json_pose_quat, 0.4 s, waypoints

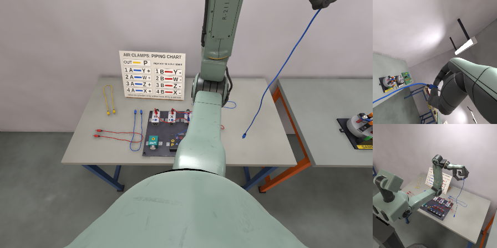R 496 -308 747, -26 -65 -71, 46 -73 50, 0, tips 24 41 129, 25 67 131, 8 54 75, -13 52 67. Base. Head 0 56. Camera 101 0 879, 56 0 -83, 0 -100 0
{"arm": {"position": [0.496, -0.308, 0.747], "rotation": [0.318, 0.907, 0.183, -0.206], "gripper": 0.000, "thumb": [0.024, 0.041, 0.129], "index": [0.025, 0.067, 0.131], "middle": [0.008, 0.054, 0.075], "ring": [-0.013, 0.052, 0.067]}, "base": [0.000, 0.000, 0.000], "head": [0.001, 0.977]}

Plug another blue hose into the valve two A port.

{"arm": {"thumb": [0.025, 0.046, 0.127], "index": [0.025, 0.063, 0.129], "middle": [0.008, 0.053, 0.076]}}
